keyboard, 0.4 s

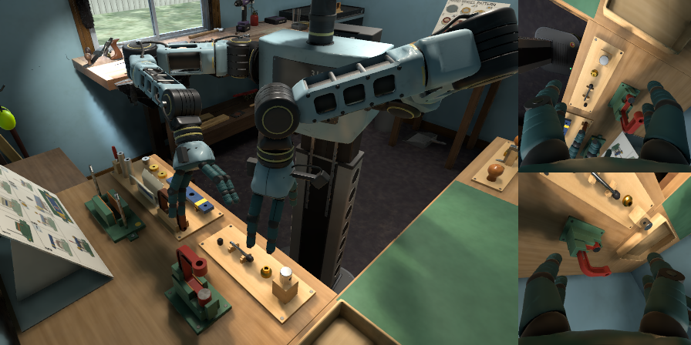R -119 464 544, 22 77 -60, 93 -35 -11, 112, tips 19 -66 131, 19 66 131, -19 66 131, -19 -66 131. L 25 434 467, 0 100 0, -37 0 -93, 112, tips 19 66 131, 19 -66 131, -19 -66 131, -19 66 131. Base. Camera 657, 0 57 82, 100 0 0

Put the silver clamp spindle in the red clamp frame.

L> d4 f59 s2 q6
